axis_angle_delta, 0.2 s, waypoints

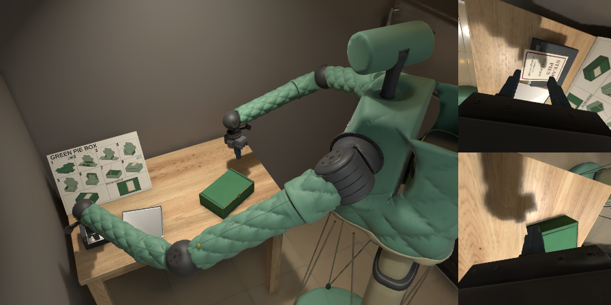R 699 -194 134, -17 3 -98, -97 15 17, 0. L 983 499 122, 25 -18 -95, 79 -54 31, 55. Base. Camera -87 1062 1466, 42 -62 -66, -85 -53 -3

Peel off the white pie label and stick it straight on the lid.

right position: 0.0 0.1 0.0; rotation: -0.89 -0.43 -0.15 0.1
left position: 0.1 0.2 -0.6
